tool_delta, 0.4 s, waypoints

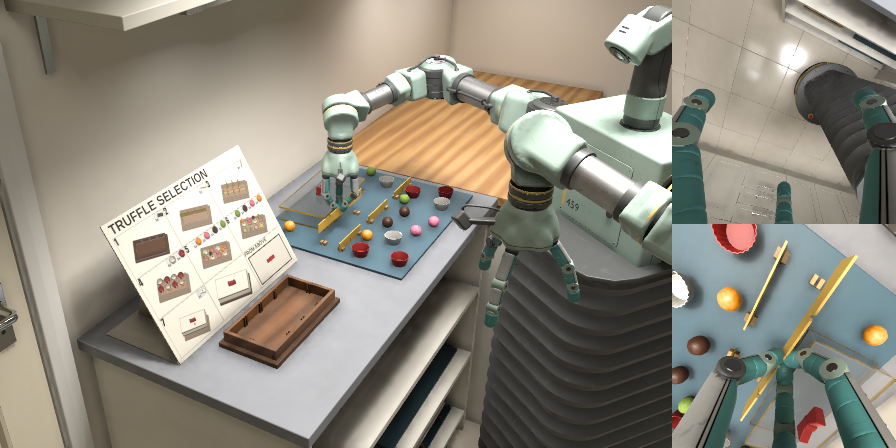R 8 861 1584, 0 100 -1, -87 0 49, 0, tips 0 -8 147, 5 4 146, -6 4 145. L 265 628 891, 0 100 0, -40 0 92, 142, tips 0 82 147, 71 -41 147, -71 -41 147. Base. Camera 1786, 0 50 87, 100 0 0

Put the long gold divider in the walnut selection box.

R635474484501501500510t500518490i481488485m519488486 L500500500500500500500 B500500500
